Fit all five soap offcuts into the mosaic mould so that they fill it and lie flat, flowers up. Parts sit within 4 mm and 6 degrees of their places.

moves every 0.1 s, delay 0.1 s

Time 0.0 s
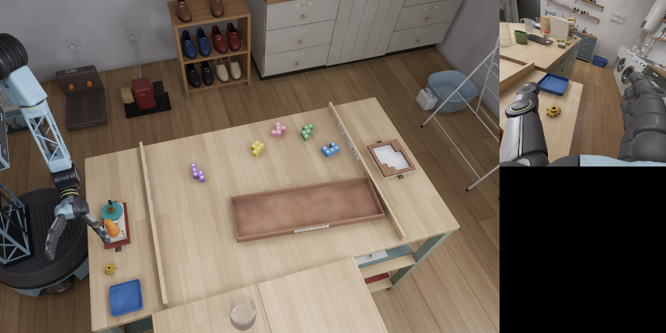C556 R349813381534516407410477463152t500408676i530590678m500590678r470590678e307695483

hold
R500490501500500498500t500503500i500497500m500497500r500497500
R500474502500500495500t500507500i500493500m500493500r500493500
R500458505501501491500t500510500i500490500m500490500r500490500
R501449510503503487500t500510499i500490499m500490499r500490499
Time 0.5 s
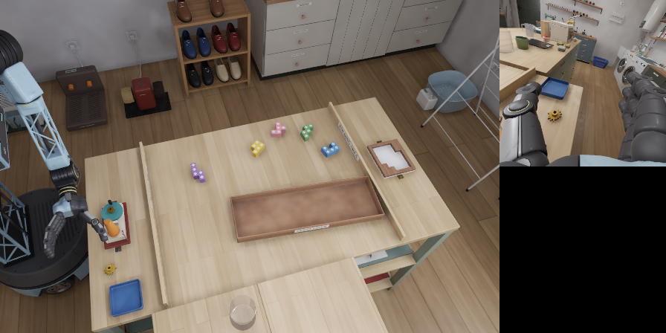C556 R349807381534515407409481463148t500413677i530584679m500584679r470584679e304692484

R504447517506506481500t500509499i500490499m500490499r500490499e454461506
R505449522510509475500t500507500i500490500m500490500r500490500
R507456525514511472500t500506500i500490500m500490500r500490500
R507464524517513471500t500507500i500490500m500490500r500490500
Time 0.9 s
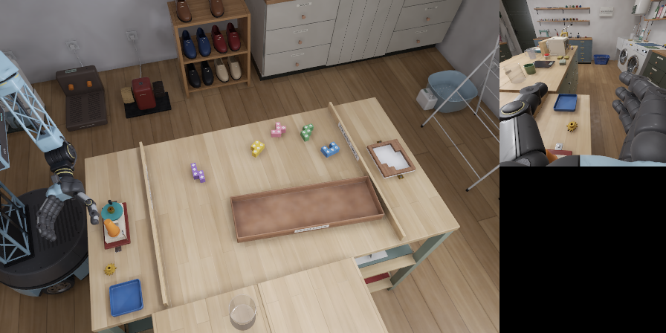C556 R350787388530516406405512472124t500423676i530571678m500571678r470571678e287677486

R507472523519513472500t500507500i500489500m500489500r500489500
R506476521520513473500t500508499i500489500m500489500r500489500
R506479522521512474500t500508499i500489500m500489500r500489500
R506480522521513474500t500509500i500489500m500489500r500489500
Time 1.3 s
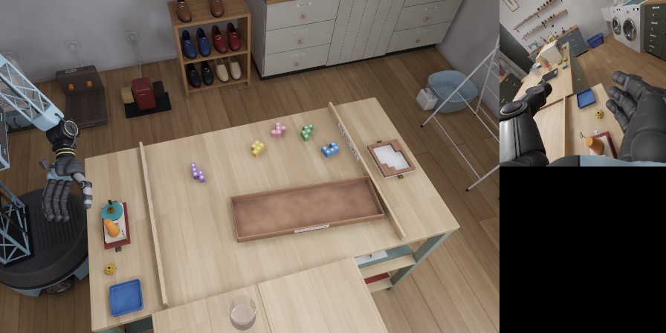C556 R353776398522531407415552497102t500432676i530558678m500558678r470558678e270667488

R506482521522513474500t500509500i500489500m500489500r500489500
R506482521522512475500t500510500i500488500m500488500r500488500
R505483521523512475500t500511500i500488500m500488500r500488500
R504484522523512475500t500510500i500490500m500490500r500490500
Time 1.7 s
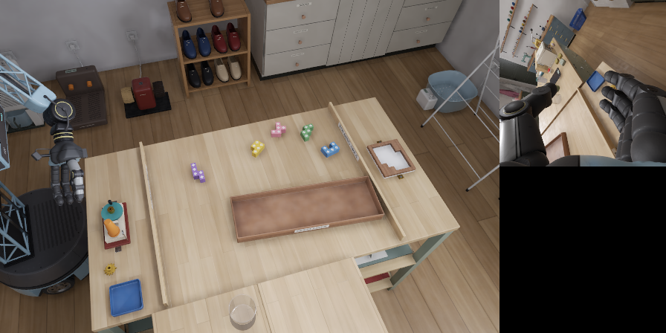C556 R355769407521550416440575529078t500442676i530544678m500544678r470544678e256661487

R505486522524512476500t500510500i500495500m500495500r500495500
R504487523524512477500t500511500i500497500m500497500r500497500
R504487523525513477500t500511500
R504487524525513477500t500502500i500498500m500498500r500498500
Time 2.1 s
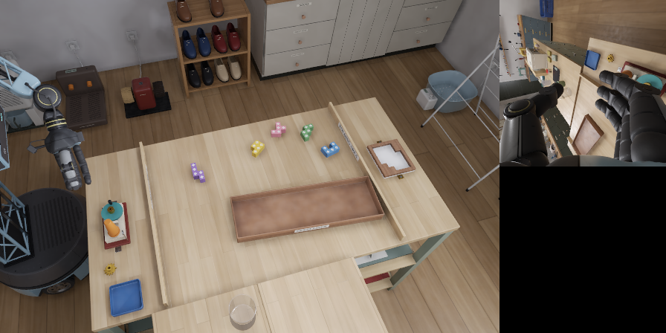C556 R357764416528567431474575561059t500454676i530537678m500537678r470537678e243657485

R504488524525513477500t500508498i500494499m500494499r500494499
R503489525525513478500t500503500i500499500m500499500r500499500
R503490525526513479500t500501500
R503491525526513479500t500507499i500498500m500498500r500498500
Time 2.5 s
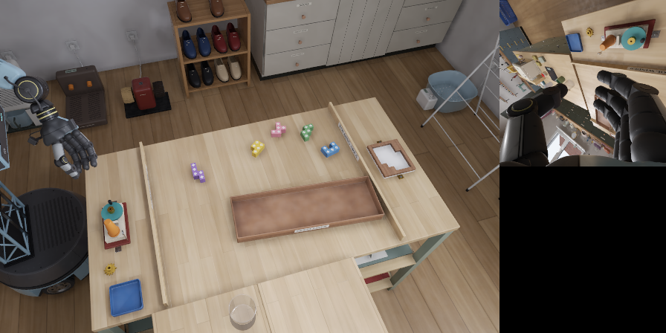C556 R359760427540576449509552585050t500460675i530534678m500534678r470534678e232655484

R503492526526514479500t500502500i500502500m500502500r500502500
R503493527527514480500
R503494528527514481500
R502495528527515481500i500501500m500501500r500501500
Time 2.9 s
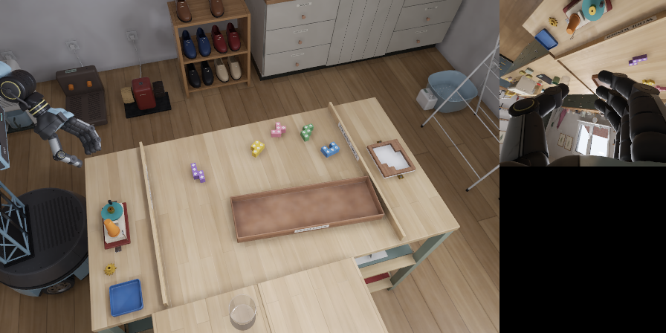C556 R361756438554578468536512592050t500462675i530535678m500535678r470535678e222654484

R502495530527515482500
R502496532528515482500
R503496532528515483500
R502496533528516484500
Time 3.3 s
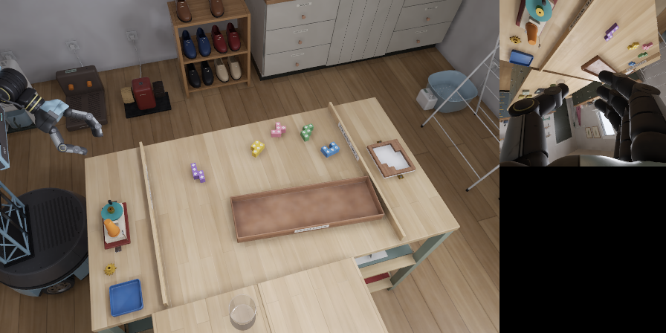C556 R362754450569571483553467578050t500462675i530536678m500536678r470536678e214654483

R502496535528516485500
R502497536529516485500
R503497538529517485500
R503496541529518486500
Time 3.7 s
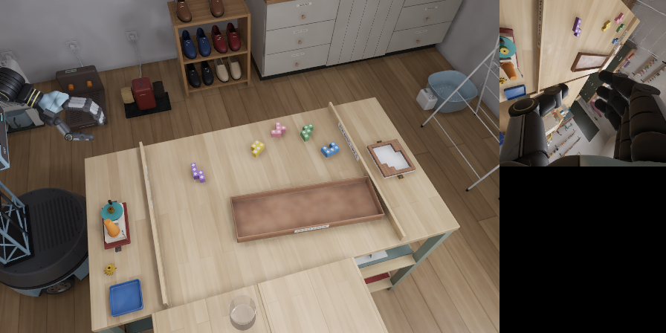C556 R364752464580560492556431546050t500462675i530536678m500536678r470536678e209654482

R503496544528519487500
R503496547527519487500
R503497546526519488500
R502497545525519489500
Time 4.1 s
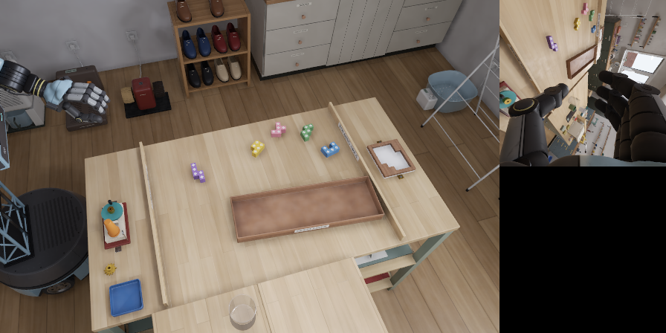C556 R366750481587547490548412500050t500462675i530536678m500536678r470536678e208654485

R502496544524519490500
R502497544523519491500
R502497545523520492500
R502498546523522493500
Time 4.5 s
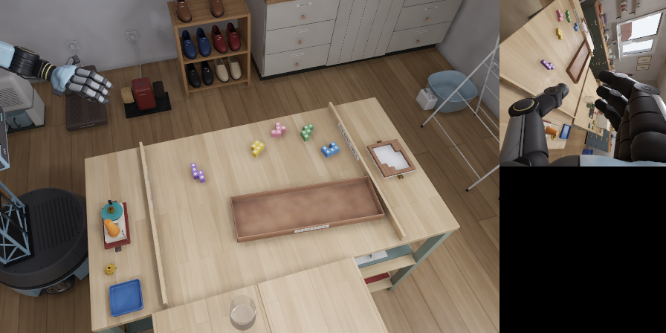C556 R366749499589540480530414460050t500462675i530536678m500536678r470536678e212654488

R501497547523523494500
R501498545522523495500
R501498542521523496500
R501498538519523498500
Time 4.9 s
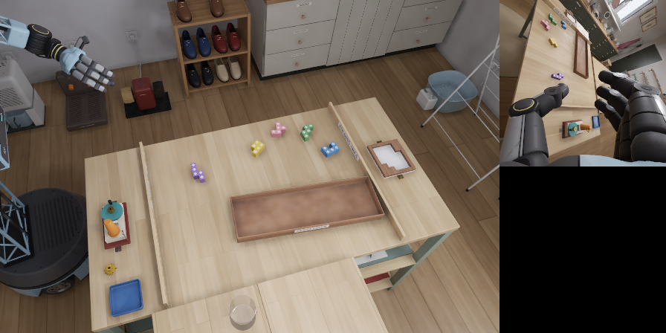C556 R367747517584542466506430429050t500462675i530536678m500536678r470536678e224655491

R501498535518522499500
R501498531516520499500
R501498528515519500500
R501498524513518500500
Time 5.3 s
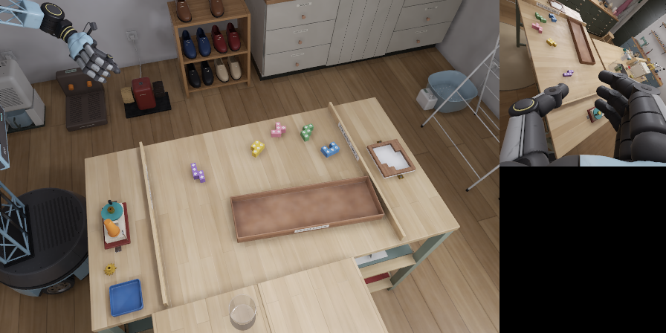C556 R366747530573550453481449416050t500462675i530536678m500536678r470536678e236656497

R501498520511515501500
R500499512506509500500
hold
R500500500
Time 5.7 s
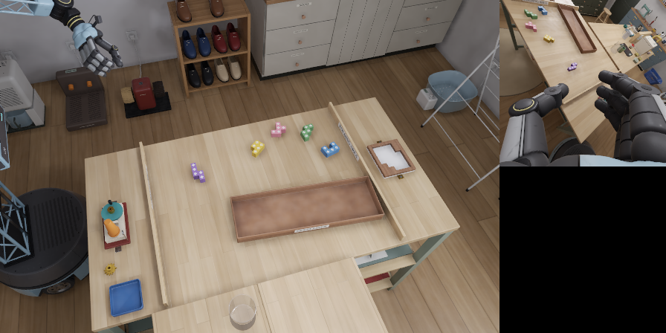C556 R366747537564557448466460415050t500462675i530536678m500536678r470536678e245659501

hold
hold
hold
hold
R500502500
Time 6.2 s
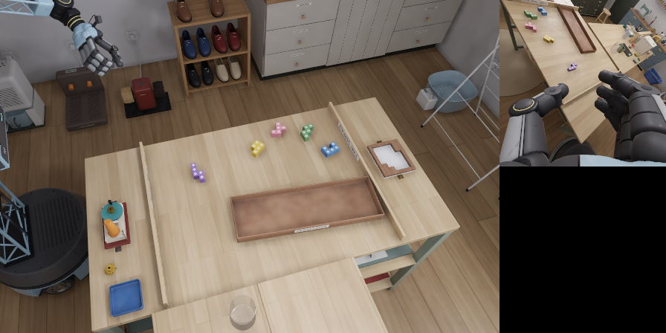C556 R366746537564557448466460415050t500462675i530536678m500536678r470536678e245659502

R500507500e497507501
R500512500e497513501
R500517500e497518500
R500520500e499520499
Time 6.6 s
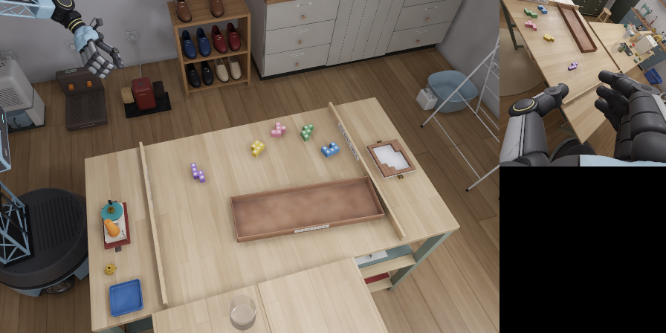C556 R366750537564557448467460415050t500462675i530536678m500536678r470536678e245661502

R500525499e500523500
R500529500e502524500
R500528500e501523500
R500525500e500523500
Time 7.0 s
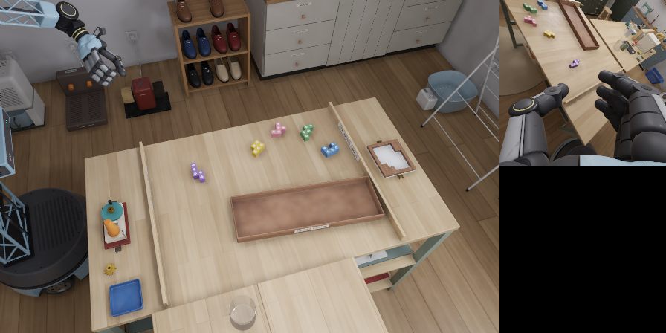C556 R366760537564557448466460415050t500462675i530536678m500536678r470536678e245670502

R500522500e499523500
R500522500e499523499
R500523500e499523499
R500523500e500523500
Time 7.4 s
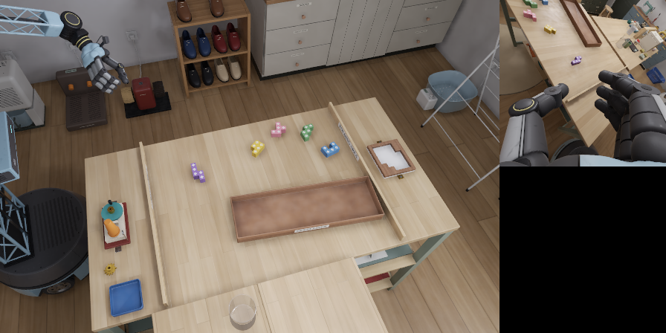C556 R367770537564557448466460415050t500462675i530536678m500536678r470536678e245679502

R500522500e499522500
R500523500e500522500
R500522500e500522499
R500521500e499522499
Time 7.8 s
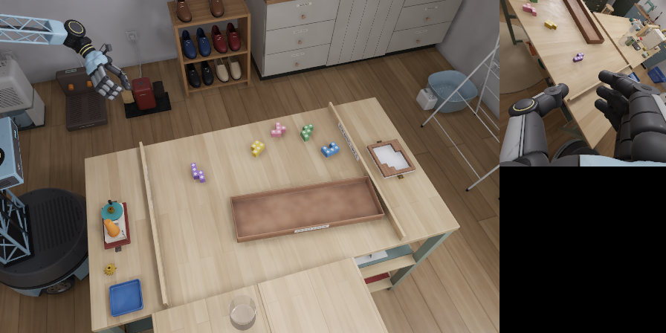C556 R366779537564557448466460415050t500462675i530536678m500536678r470536678e245689502

R500522500e499522499
R500524500e500523500
R500523500e499523500
R500522500e499523499
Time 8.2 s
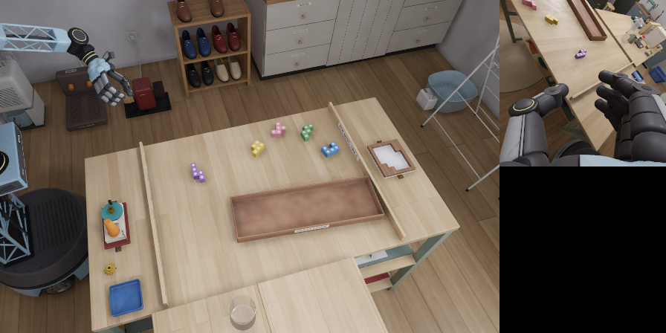C556 R367788537564557448466460415050t500462675i530536678m500536678r470536678e245698502

R500523500e499523499
R500523500e500523499
R500523500e499523500
R500522500e499523500
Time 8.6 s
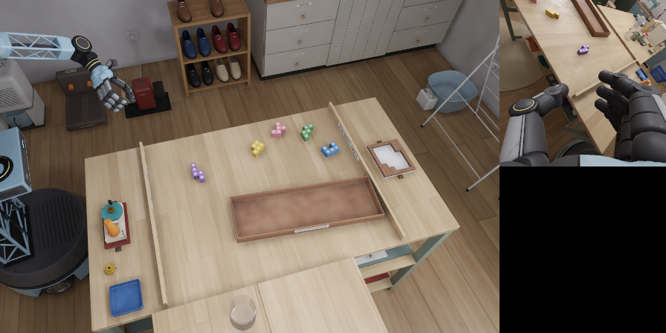C556 R367797537564557448467460415050t500462675i530536678m500536678r470536678e245707502

R500523500e499523500
R500523500e500523499
R500523500e500523499
R500521499e499523499
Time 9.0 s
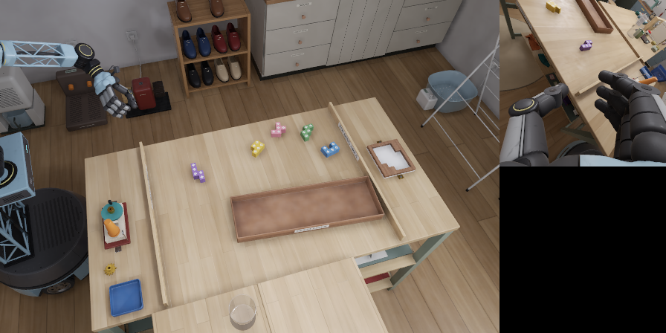C556 R366806537564557448466460415050t500462675i530536678m500536678r470536678e245716502

R500517500e497522499
R500511500e497515499
R500506500e498508499
hold
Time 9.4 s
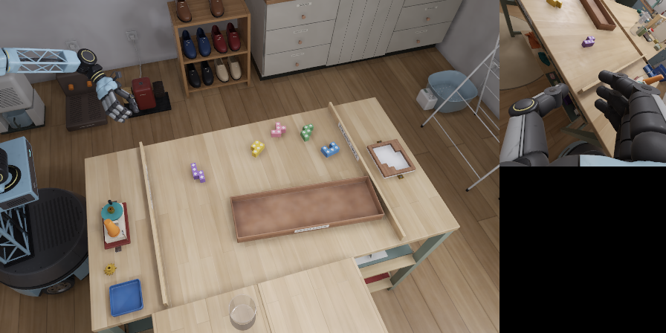C556 R367812537564557448467460415050t500462675i530536678m500536678r470536678e245725502

hold
hold
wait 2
B500500504
B500500510
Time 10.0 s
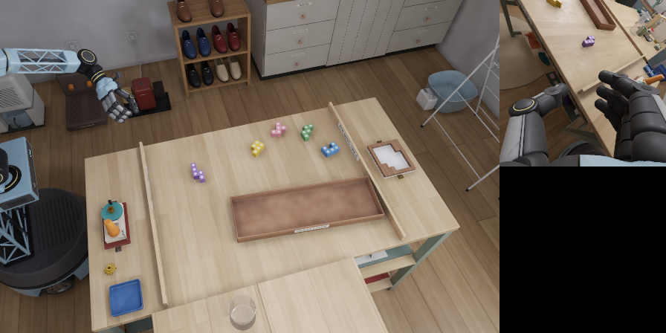C556 R366813537564557448467460415050t500462675i530536678m500536678r470536678e245725502

B500500519
B500500526
R499500501 B500500534
B500500541
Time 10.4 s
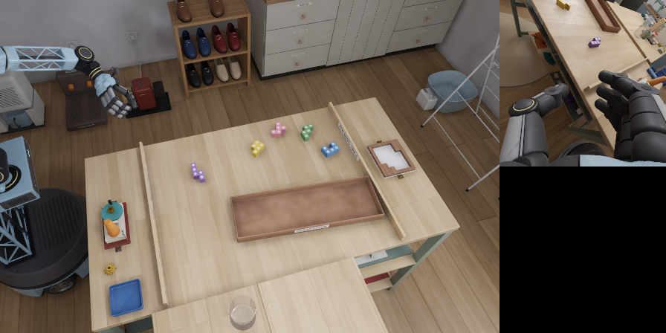C556 R363813546567557452471460413050t500462675i530536678m500536678r470536678e244725504

B500500548
R500500501 B500500555
B500500561
B500500566
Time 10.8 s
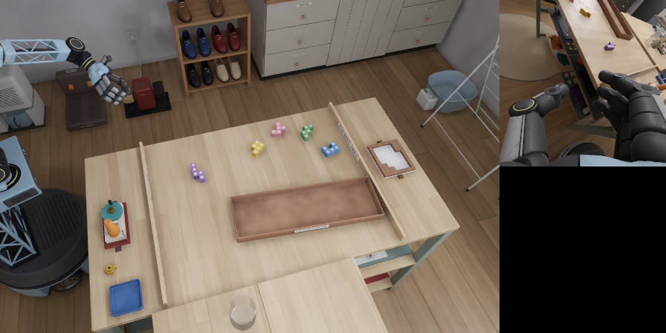C556 R352813568573557462483460410050t500462675i530536678m500536678r470536678e240725509

B500500571
R500500500 B500500575
B500500579
B500500582
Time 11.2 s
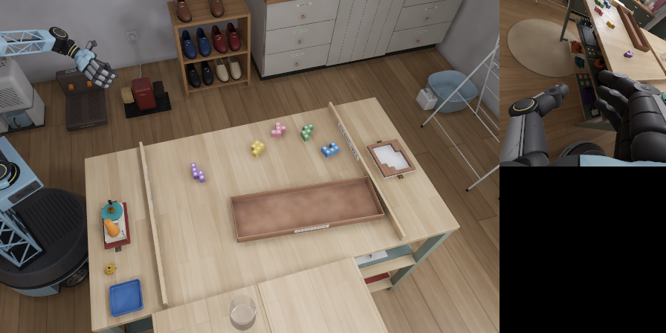C556 R332813596579557477502460408050t500462675i530536678m500536678r470536678e234725516

R499500500 B500500584
B500500586
R500500500500499501500 B500500586
B500500587
